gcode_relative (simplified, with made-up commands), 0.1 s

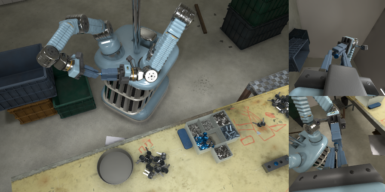R 471 85 127, -48 57 -67, 76 65 0, 10. L 450 120 120, 64 -75 17, -11 13 98, 32. Camera 942 622 1028, -46 -26 -85, -51 86 1

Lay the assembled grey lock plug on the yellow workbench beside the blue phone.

T1 G91 G1 X0.0 Y0.0 Z0.0 A0.0 B0.0 C0.0 S5.6
T2 G91 G1 X0.1 Y0.1 Z0.1 A0.8 B-0.4 C-0.2 S31.9
